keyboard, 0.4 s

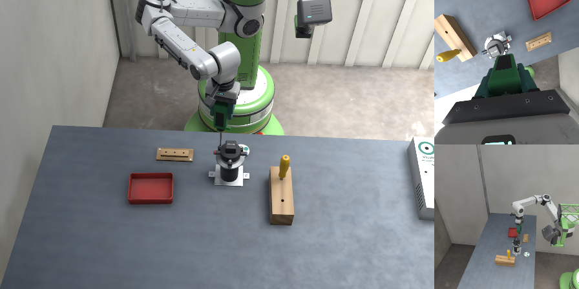R 35 1178 1063, 0 100 0, -96 0 27, 46. Base. Camera 2344, 1 78 62, 100 -2 0

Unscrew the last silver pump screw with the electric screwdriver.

> x10
